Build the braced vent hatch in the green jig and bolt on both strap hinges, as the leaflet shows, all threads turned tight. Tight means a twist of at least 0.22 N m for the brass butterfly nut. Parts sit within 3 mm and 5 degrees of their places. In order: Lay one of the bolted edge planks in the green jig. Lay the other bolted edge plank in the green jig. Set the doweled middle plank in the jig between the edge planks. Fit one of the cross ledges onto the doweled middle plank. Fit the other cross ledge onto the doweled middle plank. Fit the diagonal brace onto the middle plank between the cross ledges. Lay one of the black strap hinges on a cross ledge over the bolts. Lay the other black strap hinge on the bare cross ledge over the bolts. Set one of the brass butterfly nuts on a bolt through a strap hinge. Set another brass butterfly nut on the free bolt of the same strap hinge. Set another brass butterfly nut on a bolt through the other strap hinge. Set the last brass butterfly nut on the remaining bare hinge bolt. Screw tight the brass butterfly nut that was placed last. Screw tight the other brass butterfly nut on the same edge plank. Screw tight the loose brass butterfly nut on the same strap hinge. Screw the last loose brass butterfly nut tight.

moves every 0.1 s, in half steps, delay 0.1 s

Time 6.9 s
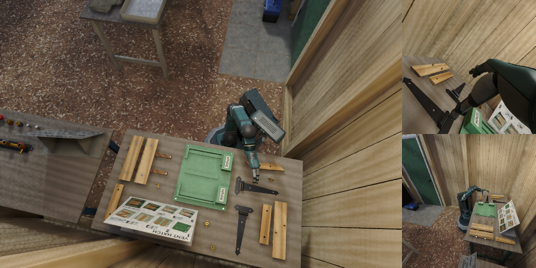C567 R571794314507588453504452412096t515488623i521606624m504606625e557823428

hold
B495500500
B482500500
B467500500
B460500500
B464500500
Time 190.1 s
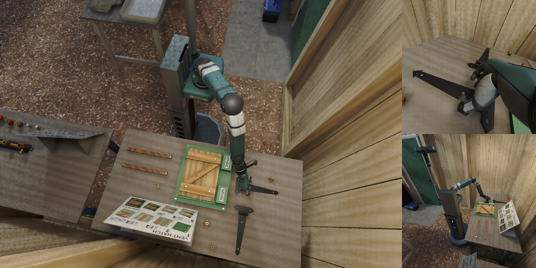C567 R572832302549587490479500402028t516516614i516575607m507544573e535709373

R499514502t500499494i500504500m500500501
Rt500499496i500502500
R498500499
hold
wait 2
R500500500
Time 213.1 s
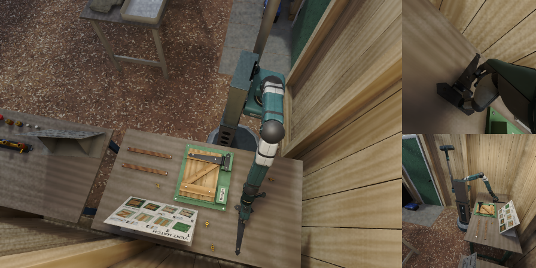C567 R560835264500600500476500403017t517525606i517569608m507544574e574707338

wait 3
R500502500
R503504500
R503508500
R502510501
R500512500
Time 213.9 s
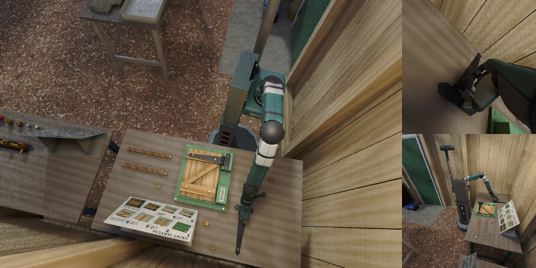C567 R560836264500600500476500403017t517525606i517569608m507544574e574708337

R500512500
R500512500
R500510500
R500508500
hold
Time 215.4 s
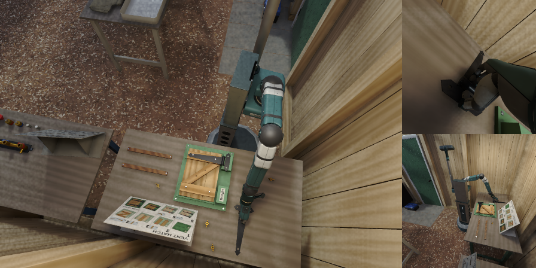C567 R560840264500600499476499403017t517525606i517569607m507544574e574712336

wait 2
Ri500501501
hold
Rt500501500i500500501
Rt500505500i500495500
hold
Ri500495500
Rt500502500i500495500
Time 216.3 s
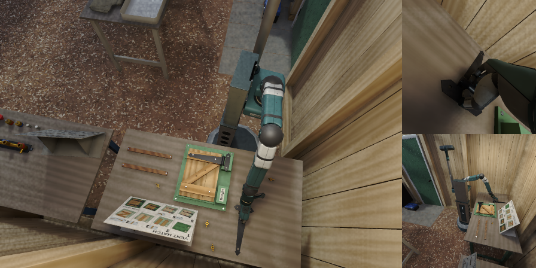C567 R560840264500600500476500403011t517528606i518565607m507544574e574712336

Rt500502500i500500501
Rt500497500i500499500
Rt500503498i501495498m500500498
Rt501508496i502490495m500500497
Rt501512495i502488494m500500497
Rm500500497
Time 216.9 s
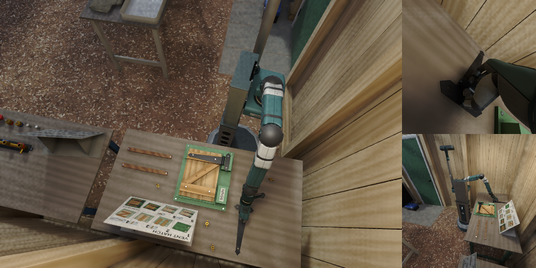C567 R560840264500600500476500403008t518530605i518562607m507544572e574712336

Rt501513495i503486493m500500497
Rm500500497
Rm500500497
Rm500500497
R502502501
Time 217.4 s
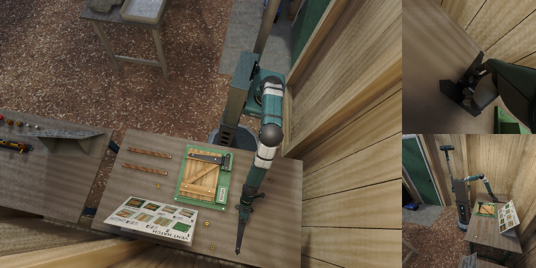C567 R560840264500600499476499403007t519531606i520562608m507544567e574712336

Rm500500497
hold
hold
R500496500m500501498
R500490500
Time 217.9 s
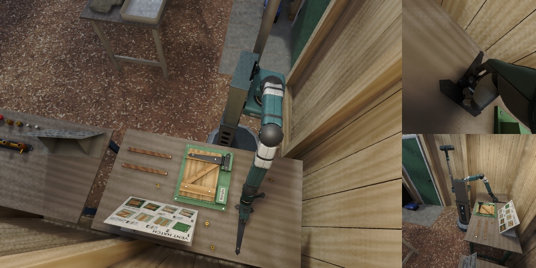C567 R560840264500600499476499403007t519531606i520562608m507544564e574712336

R501484498
R503478500
R503466500501500498500
R508456499
R533450492500494500500
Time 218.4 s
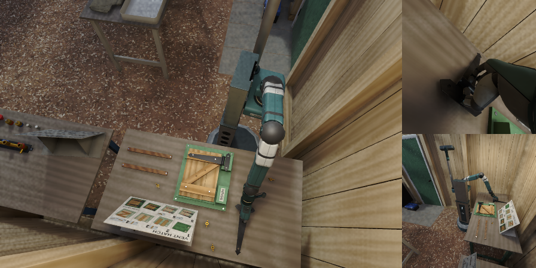C567 R561833264500600500476500403006t519532605i520563609m507545563e575705338

R563448485502486501500i501485490
R595452478500482500500
R617458477500478500500
R623464481500478500500
R621468487500478500500
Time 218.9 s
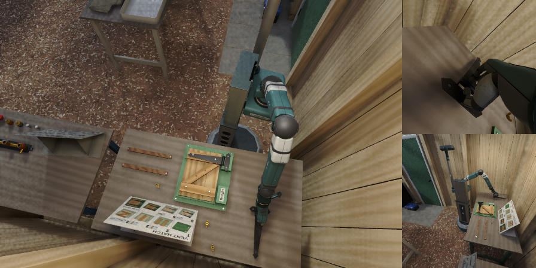C567 R586821259500600501493501400006t518532605i518562609m507545563e588697340

R609472494498480499500
R594476497498484499500
R577482500498486499500
R562484501498488499500
R546488502500492500500
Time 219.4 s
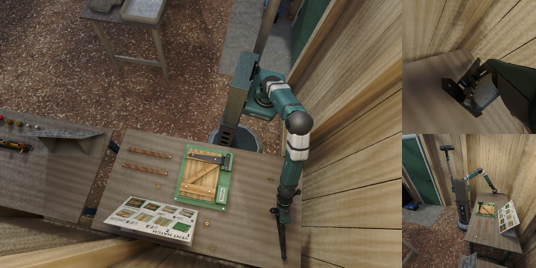C567 R609815259500600500508500400006t518532605i518562609m507545563e599694342

R533490502500494500500
R519494501t501510496i503484489
R507496500498500499500
hold
Rt501514493i497487493
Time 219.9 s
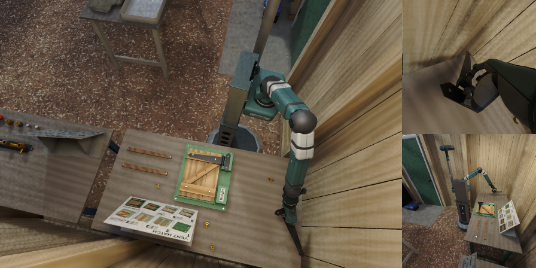C567 R614814259500600500511500401005t518532606i525559608m507545563e601693343

Rt502514493
B495500501
Ri502485491 B488500503
B479500506
B470500509
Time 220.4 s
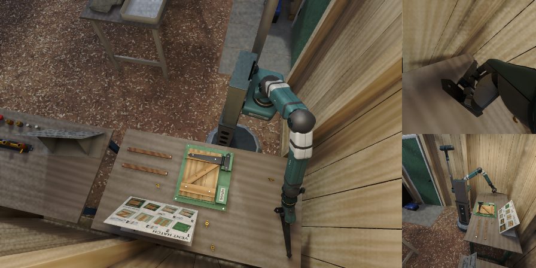C567 R612814260500600500511500401005t517533607i518560609m507545563e599693343

R499498502 B461500511
B454499513
B448499515
B443499516
B438499516
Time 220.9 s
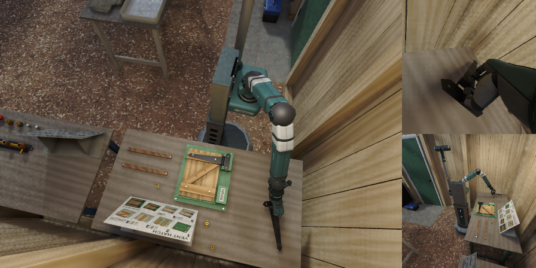C567 R594815271500600500517500401005t518533607i518560609m507545563e576693353

B435499518
B432499519
B431499520
R502498501t501513492i503485490 B431499519
R500498500 B432499519
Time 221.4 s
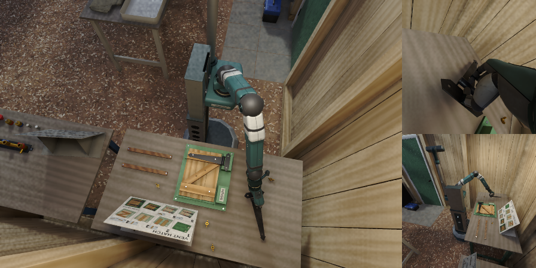C567 R572814282500600500523500403005t518533607i518560609m507545563e552693362

B434499519
B438499518
B442499516
B448499514
B455499512
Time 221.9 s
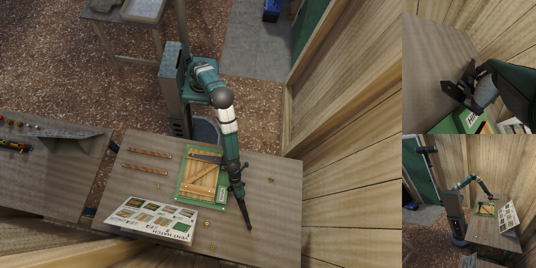C567 R548814293500600500530500405004t517533607i519560609m507545563e522693371

B462499510
B469499508
B477500505
B487500502
B495500501
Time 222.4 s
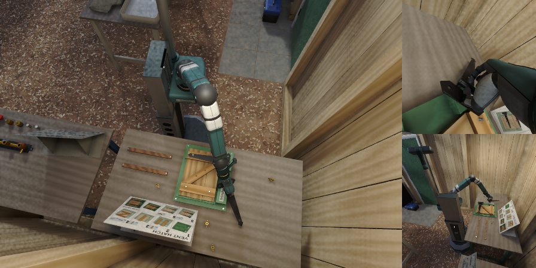C567 R535814297500600500533500406004t517533607i519560609m507545563e505693375

Rt500513492
hold
hold
R502496501
R515494506498496499500
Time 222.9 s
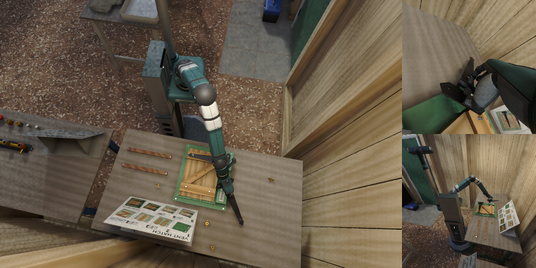C567 R536814297500600500533500406004t516533606i519560609m507545563e505693376

R532494514496492499500
R548496523496490499500
R562502531494486498500
R574518537493482500500
R584534545491480498500
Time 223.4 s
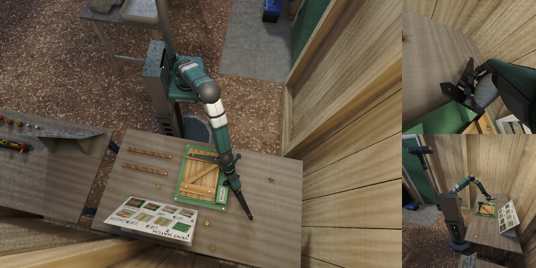C567 R548815303501600496542496409004t516533606i519560609m507545563e509693378

R578544545492482497500
R568548543494484498500
R554552535494488498500
R541550528495490496500
R527546520497494498500
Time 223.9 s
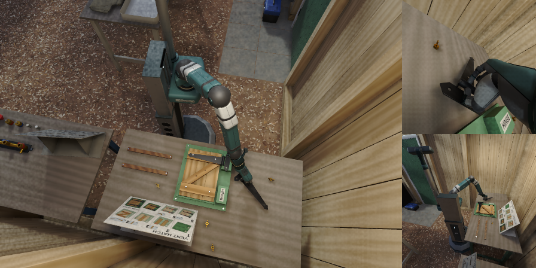C567 R566829314503599490555490417004t516533606i519560609m507545563e522703378

R518540513498496499500
R510532507
R503524502
R500514503
hold
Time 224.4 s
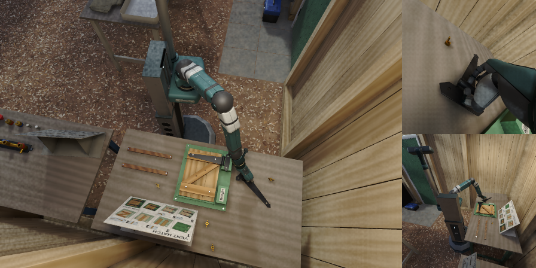C567 R568838316504599489557489418005t517533607i519559608m507545563e525710377

hold
hold
hold
R502498501504508495500
R504500501507514488500
R504500501505516486500
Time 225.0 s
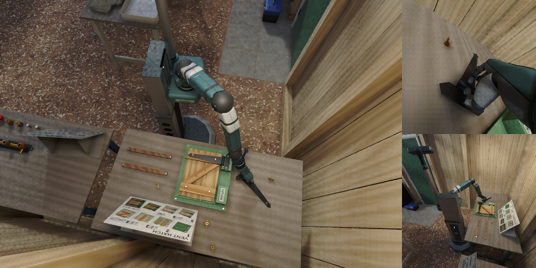C567 R569838316507599491553489416005t516533607i519559608m507545563e525710377

R503498502504512488500
R500498503502508494500
hold
R498500499
R498498499500500500500
hold
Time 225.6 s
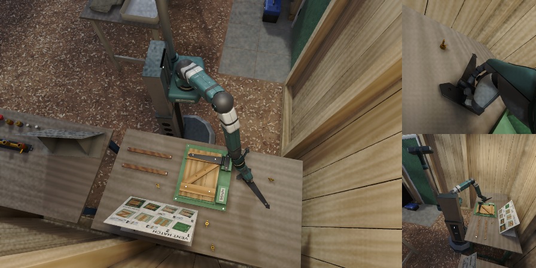C567 R570838316513599493546487412004t516533607i519560608m507545563e525711377

hold
hold
R498500499498500499500
R496502499497502498500
R494504498497502498500
R496504499
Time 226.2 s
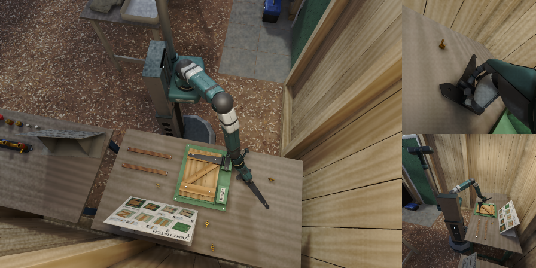C567 R569838316515599491545485412004t516533607i519560609m507545563e525711376

R498504499
R500506500
hold
hold
R500498500
hold
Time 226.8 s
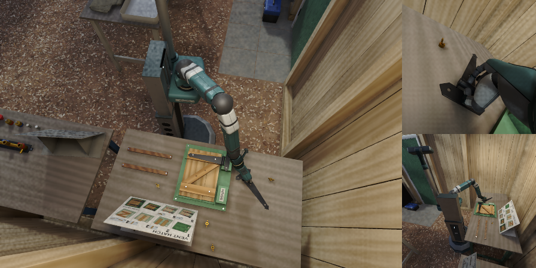C567 R569839316515598491545485412004t516533607i519560608m507545563e525712376

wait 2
R500500500t500508495i501491495
Rt500501499i500498499
Rt500498500i500502500
R500500500500500500500t500496501i500504500
Rt499492500i499509500m500499502
Rt500491500i498510499m500499506
Rt501495500i498506499
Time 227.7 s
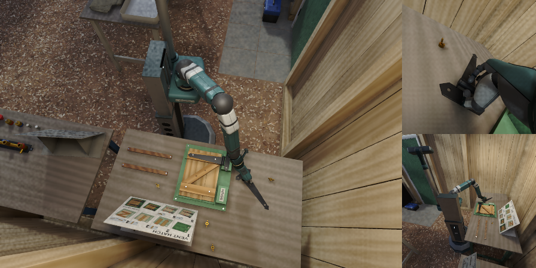C567 R569839316515598490545485412013t515527607i519566608m507544564e525712376

Rm500500506
R500494500t501500500i499499500m500500506
R500480500t501501499
R497462498500498503500t499492500i499508500m500500503
R487442488501496508500i499509500
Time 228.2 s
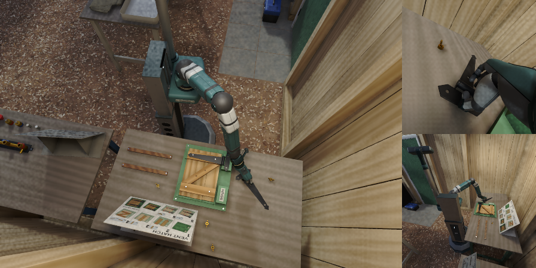C567 R569835315514599491546485412020t517522606i517571608m507544573e524709377

R473432470504492518500
R451434449507486530500
R434442434513482537500t500499500
R423448429516478539500
R417450431519474539500
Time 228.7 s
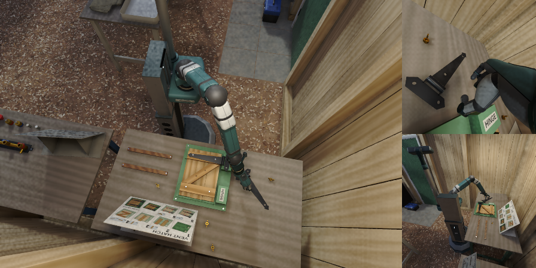C567 R554818302487599498559506419030t516516607i516578608m507544574e515699377

R409456438520472537500
R401462449522470534500
R393470463525468531500
R387478479528468526500
R383484491531466523500
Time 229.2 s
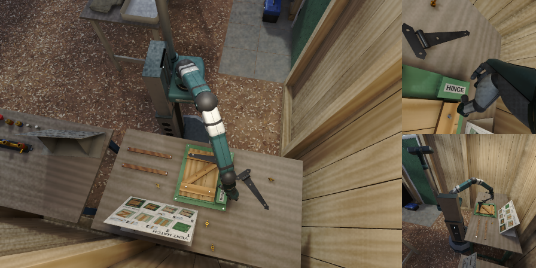C567 R526808289456589510572541444030t516516607i516578608m507544574e504703370

R381486499533464519500
R382486505534464515500
R382488512534464511500
R383488518536464505500
R385486522537464500500
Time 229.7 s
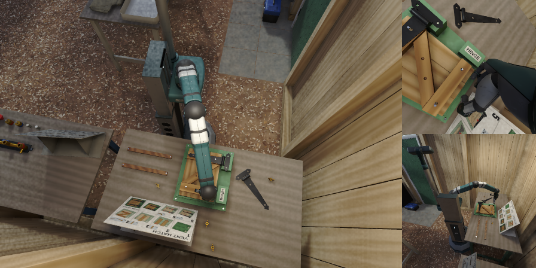C567 R493804291441578518578562487030t516516607i516578608m507544574e491712364

R387486526536464495500
R391488534537464490500
R394490546536466485500
R400496558537468480500
R409506570535470476500
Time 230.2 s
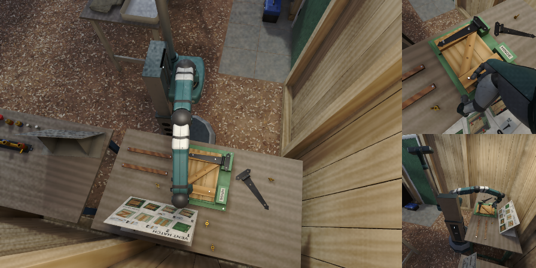C567 R462801301442578524581549533030t516516607i516578608m507544574e475722361

R422514579532474474500
R434516583527478473500
R443516580523480472500
R454516573520484473500
R464514563518488476500
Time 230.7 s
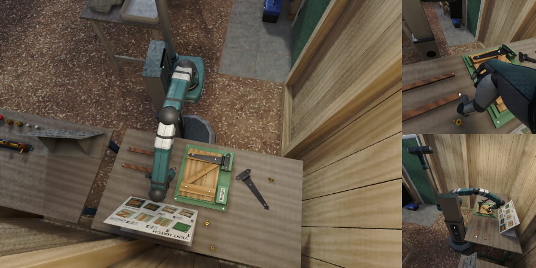C567 R443805322458584533579517558030t516516607i516578608m507544574e462719363

R475512551514492481500
R480508540509494484500
R486506529507494488500
R490504520504496491500
R496502509
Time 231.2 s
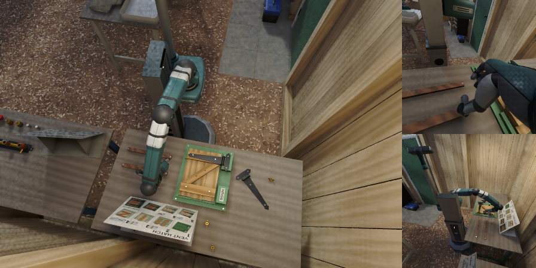C567 R438807331467587538577501564030t516516607i516578608m507544574e457718365

hold
hold
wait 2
B503500500
B509500499
B516500498
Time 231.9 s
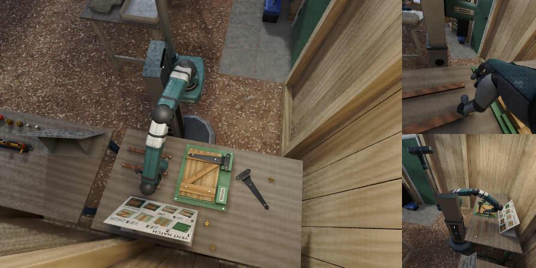C567 R438807332468587538577500564030t516516607i516578608m507544574e457718365

B523500497
B530500496
B537500494
B543500493
B548500493
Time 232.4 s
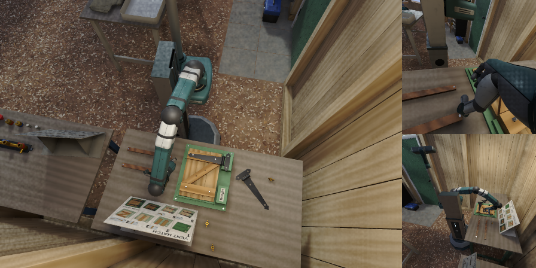C567 R450807331469587538577500563030t516516607i516578608m507544574e470718363

B553500493
B558499492
B562499491
B565499492
B568500493
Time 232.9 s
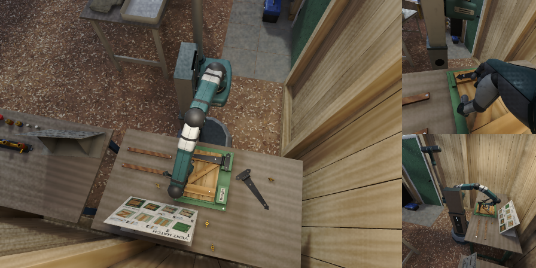C567 R480807327470587539580500561030t516516607i516578608m507544574e504718359

B570500492
B571499490
B572499489
B572499491
B570499491
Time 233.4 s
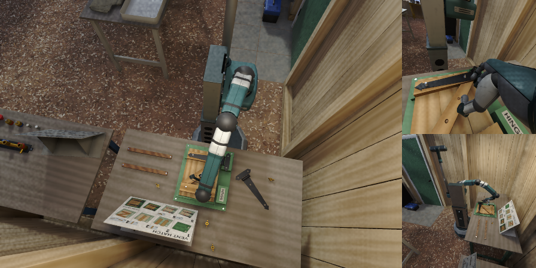C567 R511807322471587540581500558030t516516607i516578608m507544574e532718353

B568499491
B566500493
B563500493
B559499491
B554499491
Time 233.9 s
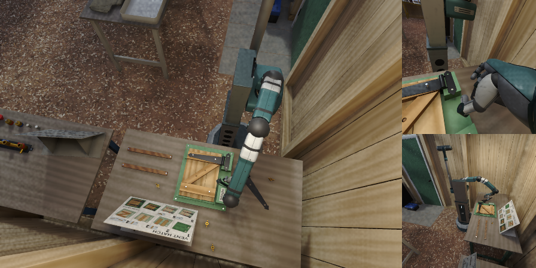C567 R544807316472587541583500555030t516516607i516578608m507544574e566718346

B549500495
B544500496
B538500495
R499500502 B531500495
B524500496
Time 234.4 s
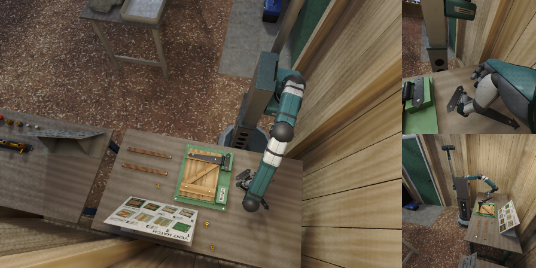C567 R567807311473587542585500553030t516516607i516578608m507544574e589718341

B517500497
B510500499
hold
hold
R499516502
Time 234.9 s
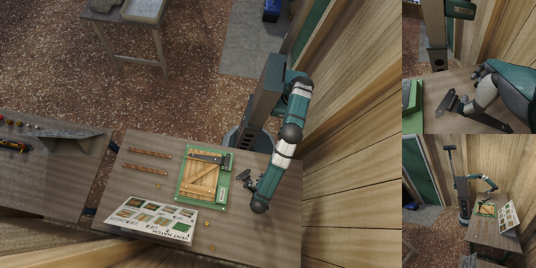C567 R574807309474587542585500553030t516516607i516578608m507544574e597718339

R500536500
R500556500
R500568500
R499572502
R500568500
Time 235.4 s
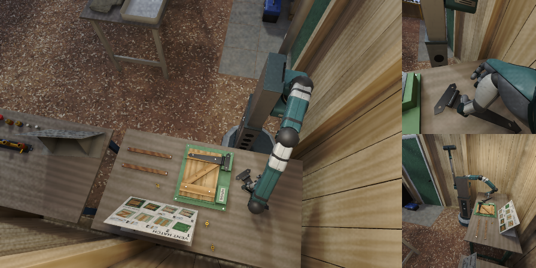C567 R573820309474587543585500553030t516516607i516578608m507544574e596730337

R500558500
R500548500
R500536500
R500526500
R500514500
